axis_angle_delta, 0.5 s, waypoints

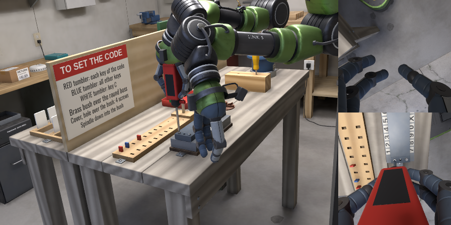R 430 130 189, -1 -1 -100, -94 34 1, 35, tips 0 -26 144, 12 26 146, -12 26 146. L 290 437 151, 0 0 -100, -49 87 0, 24, tips 0 14 145, 12 -38 146, -12 -16 146. Base. Camera 197 1098 490, 24 -91 -34, -97 -22 -10

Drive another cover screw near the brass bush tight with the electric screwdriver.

right position: -0.3 -0.7 2.4; rotation: -0.02 0.02 1.00 3.0; gripper: 2.0; thumb: 0.0 4.3 -2.5; index: 0.0 -3.4 -1.5; middle: 0.0 -3.6 -1.6
left position: 0.1 0.0 -0.1; rotation: 0.57 0.82 0.05 0.1; gripper: 2.5; thumb: 0.0 0.0 -0.1; index: 0.0 0.0 0.0; middle: 0.0 -0.1 0.0
base: 0.0 0.0 0.0
